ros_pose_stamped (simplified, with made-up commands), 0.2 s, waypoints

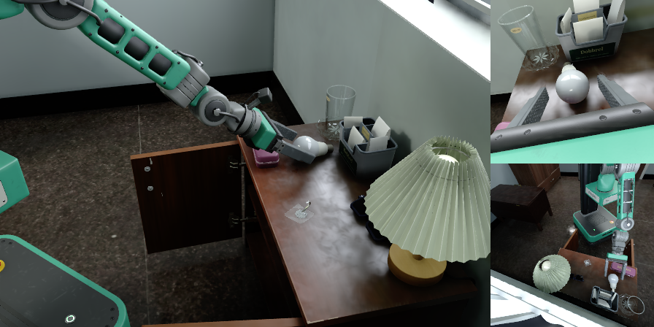R 705 -362 458, 64 -51 -57, -62 -78 0, 90. Camera -162 -774 1110, 67 44 -59, 54 -84 -1
pose: {position: {x: 0.7055, y: -0.3616, z: 0.4577}, orientation: {x: 0.838, y: -0.291, z: 0.436, w: 0.151}}
gripper: {position: 0.0904}

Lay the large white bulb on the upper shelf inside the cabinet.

pose: {position: {x: 0.7179, y: -0.3719, z: 0.4472}, orientation: {x: 0.838, y: -0.291, z: 0.436, w: 0.151}}
gripper: {position: 0.0684}
